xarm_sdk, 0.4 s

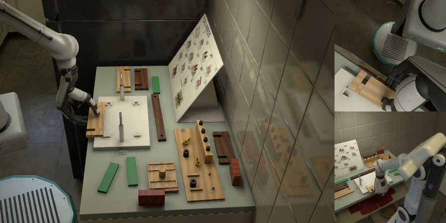R 422 -130 36, 61 -22 -76, -72 25 -65, 36, tips 22 38 176, 34 95 177, 9 95 177, -14 57 93, -30 56 84. Base. Camera 215 -1247 950, 34 71 -62, 91 -40 3
arm.set_servo_cartesian([422.4, -129.8, 35.6, -139.8, -0.1, -109.4])
arm.set_gripper_position(223)
arm.move_thumb(21.6, 37.9, 176.0)
arm.move_index(33.5, 94.5, 177.4)
arm.move_middle(9.0, 95.3, 177.5)
arm.move_ring(-14.0, 57.1, 93.3)
arm.move_little(-30.0, 55.6, 84.3)
base.move(0.0, 0.0, 0.0)

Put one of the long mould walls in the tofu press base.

arm.set_servo_cartesian([428.0, -131.7, 45.2, -140.0, -0.1, -109.3])
arm.set_gripper_position(235)
arm.move_thumb(21.6, 37.0, 176.3)
arm.move_index(33.6, 95.9, 177.8)
arm.move_middle(9.1, 96.5, 177.5)
arm.move_ring(-14.2, 57.0, 94.3)
arm.move_little(-30.2, 55.6, 85.3)
